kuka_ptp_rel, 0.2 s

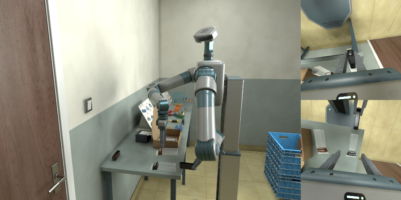R joints 71 -13 -104 101 70 -84 117, 330 198 190, -1 0 -100, -1 100 0, 85. L joints 0 46 -106 131 -43 -93 103, 122 208 42, 53 0 -85, -1 100 0, 27. Torso joints 940. Base. Camera 110 1521 775, 22 -95 -21, -97 -22 -1

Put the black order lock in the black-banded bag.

R: PTP_REL {A1 0.00, A2 -0.41, A3 0.16, A4 -0.45, A5 0.09, A6 -0.12, A7 -0.09}
L: PTP_REL {A1 0.06, A2 -0.14, A3 0.23, A4 -0.48, A5 0.65, A6 0.37, A7 0.16}
L: GRIP(17.3)
